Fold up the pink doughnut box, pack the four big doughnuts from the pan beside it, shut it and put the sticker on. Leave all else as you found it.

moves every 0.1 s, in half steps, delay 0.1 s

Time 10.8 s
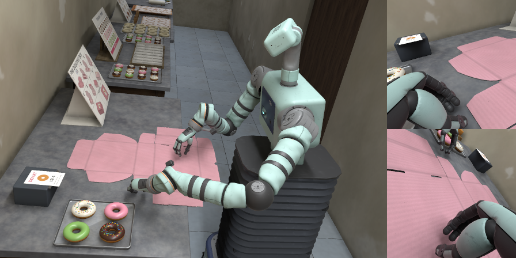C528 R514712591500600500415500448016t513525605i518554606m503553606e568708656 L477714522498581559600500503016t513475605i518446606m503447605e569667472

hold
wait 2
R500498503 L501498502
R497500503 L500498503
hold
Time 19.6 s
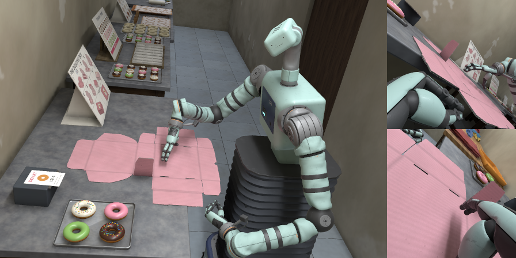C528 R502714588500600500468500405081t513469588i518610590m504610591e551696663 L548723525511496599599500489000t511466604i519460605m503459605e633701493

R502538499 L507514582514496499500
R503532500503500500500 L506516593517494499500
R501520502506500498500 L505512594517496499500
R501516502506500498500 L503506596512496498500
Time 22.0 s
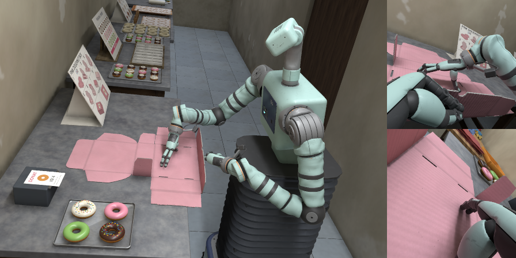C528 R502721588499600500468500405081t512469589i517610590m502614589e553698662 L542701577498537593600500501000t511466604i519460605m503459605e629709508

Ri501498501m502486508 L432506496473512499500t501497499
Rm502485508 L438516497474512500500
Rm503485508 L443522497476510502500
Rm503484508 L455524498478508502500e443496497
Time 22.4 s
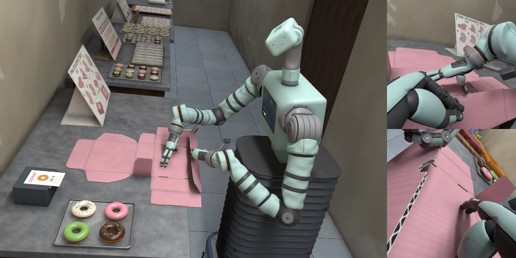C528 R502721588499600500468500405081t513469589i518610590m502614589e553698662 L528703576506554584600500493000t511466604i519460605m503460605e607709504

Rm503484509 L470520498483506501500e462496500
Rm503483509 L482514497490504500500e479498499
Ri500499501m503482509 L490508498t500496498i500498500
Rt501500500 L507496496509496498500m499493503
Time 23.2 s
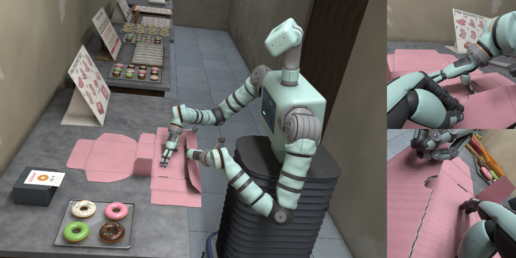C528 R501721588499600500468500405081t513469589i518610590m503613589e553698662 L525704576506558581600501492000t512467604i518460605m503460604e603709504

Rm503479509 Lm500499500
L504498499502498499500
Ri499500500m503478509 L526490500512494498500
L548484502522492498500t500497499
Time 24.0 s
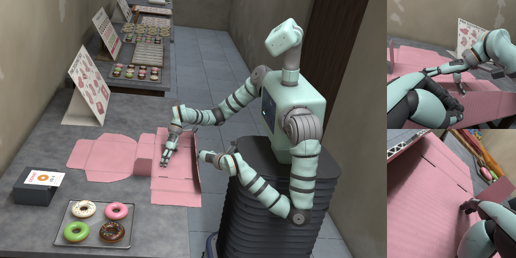C528 R501721587499600500467500405081t513469589i518610590m503612589e553698661 L538701577500543590600500499000t512466603i518460605m503459604e623710507

L551524502528496500500
Rm503476510 L547526500524500501500
L536516494509506511500
L527506486492510522500
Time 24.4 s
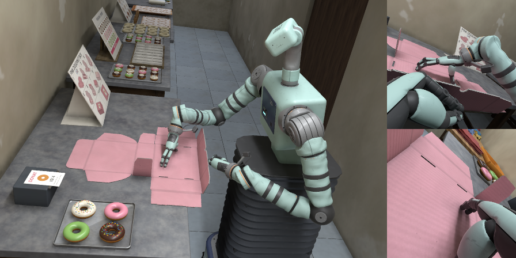C528 R501721587499600500467500405081t513469589i517610590m503612590e553698661 L550706577497524597600501502000t511466603i518460605m503459604e640704505

Rm504475510 L520502481483514527500
Rt500501500i500501500 L516498479480516526500
L513498474480516526500
Rm503475510 L510498474482516528500e486474455
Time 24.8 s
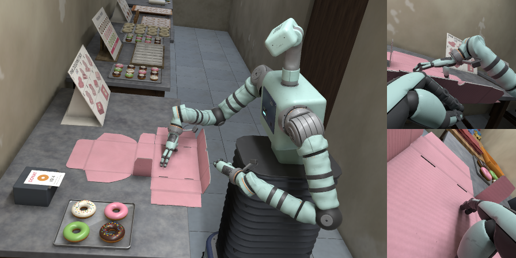C528 R501721587499600500467500405081t513469588i517610590m503612590e553698661 L555707573501534594598519492000t511466603i518460605m503459604e639698492

Rm503474510 L506498472483516527500
Rt500501501i500499500 L503498469482516525500
Rt501500501 L502496467480516526500
L500496469480514526500
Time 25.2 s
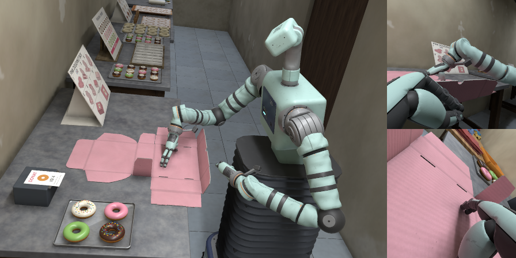C528 R501721587499600500467499406081t513469588i517611590m503612590e553698661 L556707566504547588590536477000t511466603i518459605m503459604e636693483

Rt500501501m503473511 L499496470482514525500
L496496470482516525500
L496496470480516526500
L496496470479516525500
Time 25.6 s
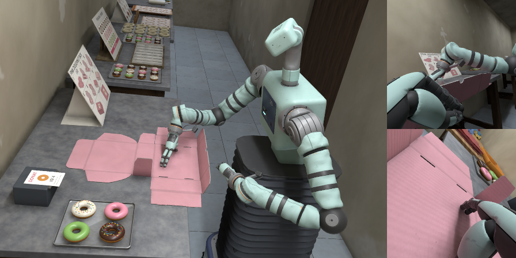C528 R501720587499600500467499405081t513469589i517610590m503612590e553698661 L556707558503560580578549461000t511466603i518459605m503459604e635689479

L494496471481516524500
L494494474482516525500
Rm503473510 L494492477480516526500
Rt499501501 L494494479479516525500t501497499
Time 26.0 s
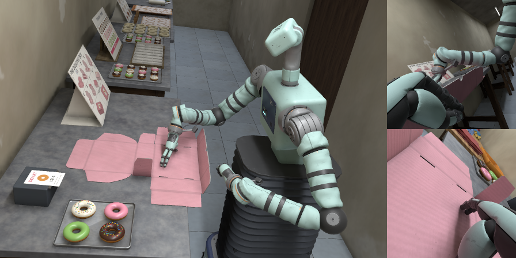C528 R501720587499600500467499406081t513469589i517610590m503611590e553698661 L555707551499572570561556444000t511466603i518459605m503459604e633687475

Rm503472510 L494494479481516524500
L495492481481516524500
L495492484480516526500i500500499
L496490488482516525500
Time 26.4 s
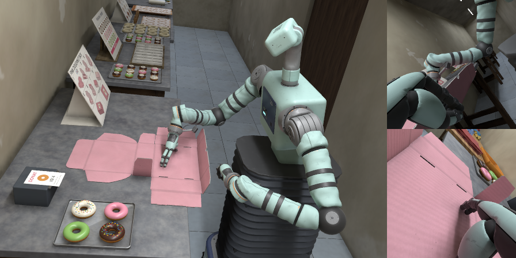C528 R501720587499600500467499406081t513469589i517610590m503611590e553698661 L553706546492581559542556429000t512466603i518459605m503459604e629684472

L497490490481516524500
L498492491481516524500
Rt500500501 L499494496489510514500
hold
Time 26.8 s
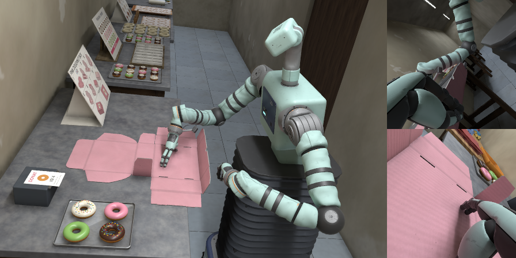C528 R501720587499600500467499406081t513469589i517610590m503611590e553698661 L552705543482586548522551417000t512466603i518460605m503459604e627682470

hold
hold
Rt499501500 Lt500497499
Rt498501500 L498498504i501499500
Rt499501500
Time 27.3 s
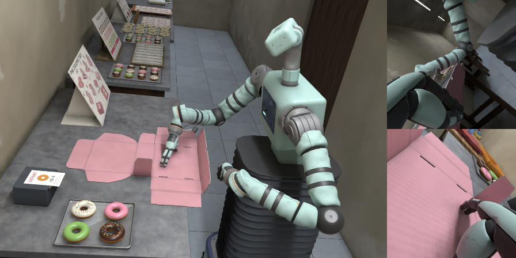C528 R501720587499600500467499406081t513469589i517610590m503611590e553698661 L552705542482586547520550416000t512466603i518460605m503459604e627681469

L498498501
hold
hold
L494514499
Rt500500501 L489530496
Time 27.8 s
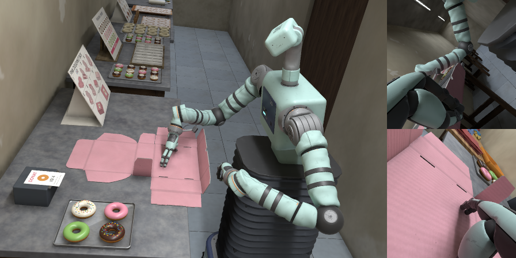C528 R501720587499600500467499406081t512469589i517610590m503611590e553698661 L552705542482586547520550416000t511466603i519460605m503459604e626682469

L486536493500502500500
L485532491
L477510488
L465490485497500500500
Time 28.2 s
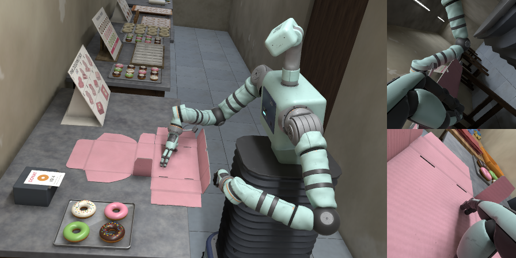C528 R501720587499600500467499406081t512469589i517610590m503611590e553698661 L549713541482586548519551416000t511466603i519460605m503459604e625685472

Rt499500500 L452484482492502496500
L443484487488504494500
L438486497485504494500
L437488508484504493500
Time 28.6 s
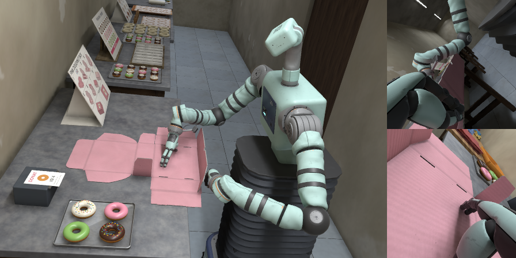C528 R501720587499600500467500406081t512469589i517610590m503611590e553698661 L539711537485589544519546413000t511466603i519460605m503459604e613683469

L440492521484504493500
Rt499501499 L441492532485502494500
L450494546486502493500i500499500e418502523
Rm504473510 L462496557486504493500e423506529
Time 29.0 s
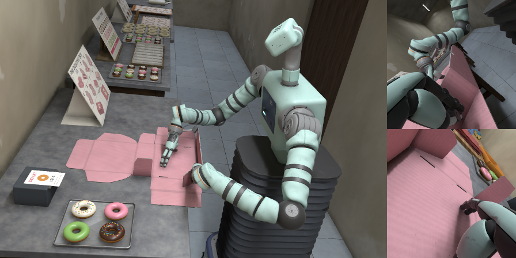C528 R501720587499600500467499406081t512469589i517610590m503611590e553698661 L525709540491594533518534408000t511466603i519460605m503459604e594680469

Rt501500500 L476500569489504493500
Rt502500500 L490502573493504495500
Rt502500500 L504506569496506498500
Rt502500500 L511500561496506498500
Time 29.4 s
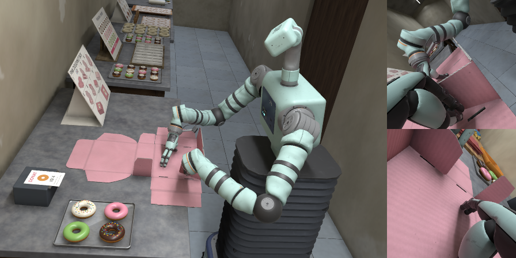C528 R501720587499600499467499406081t512469588i517610590m504611590e553698661 L520710554498597526517526405000t511466603i519460605m503459604e578682476

L495474535
Rt502500500 L474446506500502500500i500498500
L473432486
Rt501500501 L483430475
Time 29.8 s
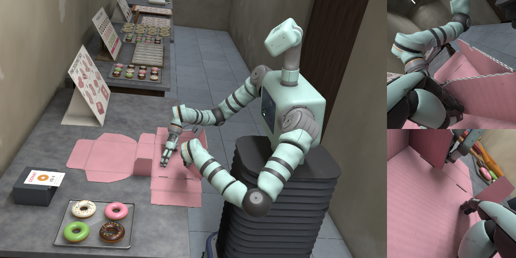C528 R501720587499600499467499406081t514469588i517610590m504611590e553698661 L518705562499597524514524404000t511466603i519461605m503459604e571680479

Rm503473511 L488430469
L490434469
Rt499500500 L493460482
Rt499500500 L499486496
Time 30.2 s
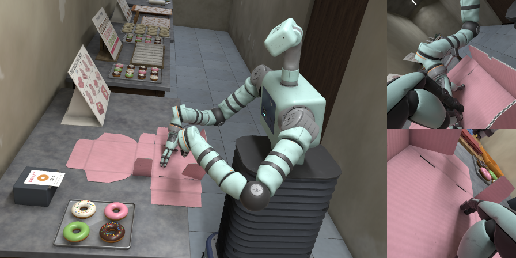C528 R501720587499600500467499406081t514469589i517610590m504611591e553698662 L515690555499597524514524404000t511466603i518460605m503459604e568670475

Rt499500500
Rt499500500m503472510
hold
R505506506t499505505i500495504m501486508
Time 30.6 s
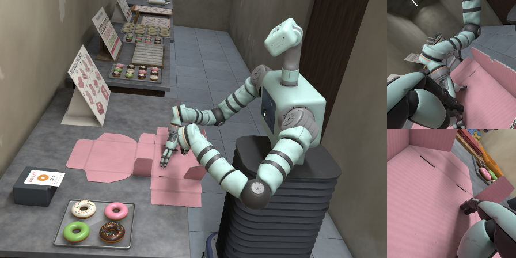C528 R501720587499600499467499406081t514469589i517610590m504611591e554698662 L515688554499597524514524404000t511466603i518460605m503459604e568669474

R505478506m500492505
R510462518509496495500i500495504m500494505 L500498503
R519460533502496499500i500496504m499496504e497490525
R528466544496496498500t500502501i500496503e515500537
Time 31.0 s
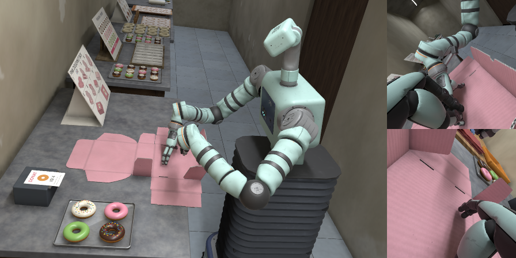C528 R502716589500600503468503405081t513473593i517605593m504603596e551696663 L514689554499597525514524404000t511466603i518460605m503459604e567669474

R529470548494496499500t500502501i500495504m500495504
R529472548493496501500t500503502i500494504m500494503 L501504504498498501500
R528474547490496500500t500503502i500495503m500494503 L494514512497496503500
R528474547490494500500t500503502i500494504m500494503 L492520519497494503500
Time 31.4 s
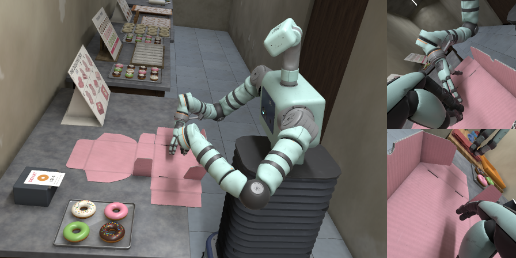C528 R508709599500600498471498404081t513475595i517600598m504598601e556696673 L514689555499597524514524404000t511466603i519460605m503459604e568669474

R530472546490494500500t500504503i500494504m500495503 L494520521495492504500
R532472546490496500500t500504503i500494504m500496503e530496540 L494518521495492504500
R532474546490494500500t500504503i500492504m500495502e534496539 L494518521495492504500e491518520
R532474546490494500500t500504502i500492503m500495501e534494539 L492518519494492502500e491518520
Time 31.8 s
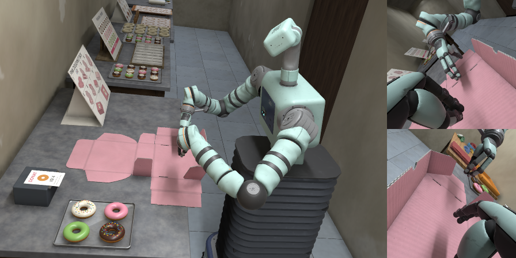C528 R514704608499599490474490404081t513480598i517594602m504592604e562696683 L512694559495598521519522404000t511466603i519460605m503459604e566672477

R532474546490494500500t500504502m500495500e536494538 L491518520494492502500
R533476543489492499500t500507503m500495500 L492518522494492502500
R534476542489492499500t500506503i500495500m500495500 L492516522496492501500
R535476543487494500500t500505502m500494500 L491514523496492501500
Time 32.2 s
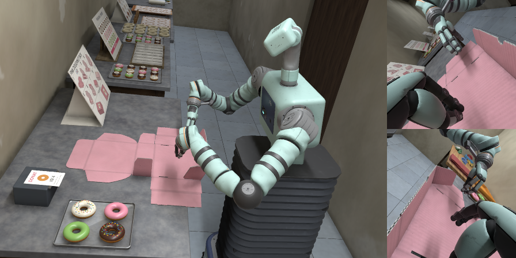C528 R521698618499598482480482404081t513485601i517586605m504586605e571694692 L510699563493598516524518405000t511466603i519460605m503459604e564675481

R538478544487492500500t500505502i500496500m500494500 L492516522494492499500
R541480541486492501500i501496500m500495500 L492516522494494499500
R543484540486492501500t500505501i501495500m500495500e558502517 L492516522494494499500
R546490537484492503500t500507501m500495500 L491514523494492499500
